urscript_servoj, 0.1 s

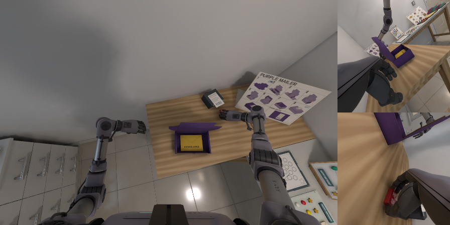R joints 26 31 44 79 -76 -138, 513 -440 18, 49 7 -87, -5 100 5, 41, tips 14 18 124, 23 74 126, 5 74 125, -13 68 122, -32 68 109. L joints -3 19 111 71 -94 -71, 364 192 121, 1 -26 -96, -3 96 -26, 42, tips 15 -19 125, 23 -75 126, 5 -75 125, -13 -75 122, -34 -76 109. Torso joints 569. Base. Head 0 69. Camera 216 0 856, 36 0 -93, 0 -100 0
servoj([0.4550, 0.5388, 0.7653, 1.3729, -1.3180, -2.4145]) # right
rq_move(147) # right
set_thumb([0.014, 0.018, 0.124]) # right
set_index([0.023, 0.074, 0.126]) # right
set_middle([0.005, 0.074, 0.125]) # right
set_ring([-0.013, 0.068, 0.122]) # right
set_little([-0.032, 0.068, 0.109]) # right
servoj([-0.0529, 0.3301, 1.9440, 1.2464, -1.6397, -1.2424]) # left
rq_move(144) # left
set_thumb([0.015, -0.019, 0.125]) # left
set_index([0.023, -0.075, 0.126]) # left
set_middle([0.005, -0.075, 0.125]) # left
set_ring([-0.013, -0.075, 0.122]) # left
set_little([-0.034, -0.076, 0.109]) # left
set_torso([0.569])
set_base([0.000, 0.000, 0.0000])
set_head([0.0010, 1.2000])

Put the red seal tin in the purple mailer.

servoj([0.4314, 0.5472, 0.8198, 1.3751, -1.3199, -2.3798]) # right
rq_move(185) # right
set_thumb([0.017, 0.035, 0.122]) # right
set_index([0.022, 0.061, 0.124]) # right
set_middle([0.005, 0.069, 0.124]) # right
set_ring([-0.012, 0.068, 0.122]) # right
set_little([-0.033, 0.068, 0.109]) # right
set_middle([0.005, -0.076, 0.125]) # left
set_ring([-0.013, -0.076, 0.122]) # left
set_base([0.000, 0.000, 0.0001])
set_head([-0.0005, 1.2000])
